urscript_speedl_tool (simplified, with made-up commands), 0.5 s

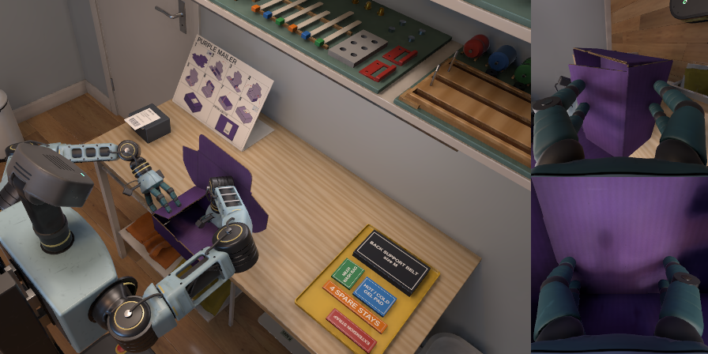R -55 1236 890, -4 100 -4, -71 0 70, 112, tips 19 -66 131, 19 66 131, -19 66 131, -19 -67 131. L -217 1169 930, 59 58 -57, -42 82 40, 90, tips 18 53 131, 19 -53 131, -19 -53 131, -19 53 131. Base. Camera 2031, 6 73 68, 100 -8 0

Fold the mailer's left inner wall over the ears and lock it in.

right: speedl(in_tool([0.000, 0.000, 0.000, 0.00, 0.00, 0.00]), a=5)
right: rq_move(0)
right: set_thumb([-0.002, 0.000, -0.002])
right: set_index([0.000, 0.000, -0.002])
right: set_middle([0.000, 0.000, 0.000])
right: set_ring([0.000, 0.003, 0.000])
left: speedl(in_tool([-0.001, 0.005, 0.008, -0.09, -0.02, 0.00]), a=5)
left: rq_move(50)
left: set_thumb([0.000, 0.000, 0.000])
left: set_index([0.000, -0.001, 0.002])
left: set_middle([0.000, 0.000, 0.000])
left: set_ring([0.000, 0.000, 0.000])
set_base([0.000, 0.000, 0.000])
